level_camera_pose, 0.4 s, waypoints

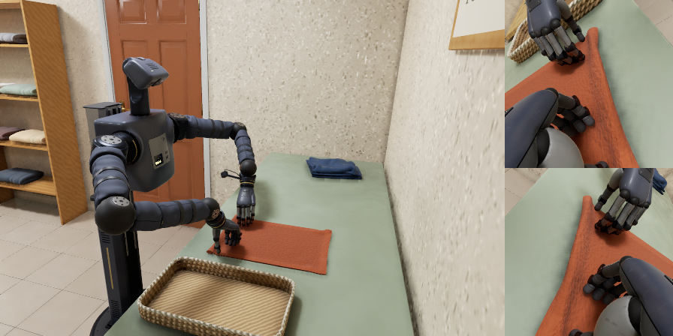R -93 674 1080, 1 100 0, 48 0 88, 47, tips 15 16 125, 21 78 125, 4 77 125, -13 78 121, -27 80 109. L -32 674 1280, 0 100 0, 7 0 100, 46, tips 15 -16 124, 21 -77 125, 4 -77 126, -13 -78 122, -27 -80 109. Base. Camera 691, 1 33 95, 100 -2 0
R477668520501600500548500588047t500500500i500500500m500500500r500500500l500500500 L492668570500600500507500600046t500500500i500500500m500500500r500500500l500500500 B500500500

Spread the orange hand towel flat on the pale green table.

R476669520500600500548500588048t501500500m500501500 L492669570500600500507500600048i500499501m500499500 B482500500
